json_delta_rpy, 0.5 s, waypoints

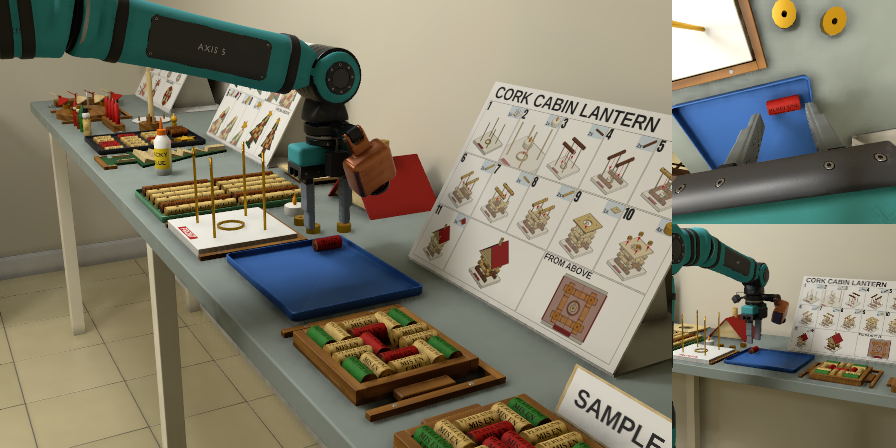R 647 -19 57, 0 0 -100, 100 -6 0, 50. Camera 49 -1037 431, 49 81 -31, 86 -52 0

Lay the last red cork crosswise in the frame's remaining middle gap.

{"arm": {"position": {"x": 0.2, "y": -0.5, "z": -23.1}}}
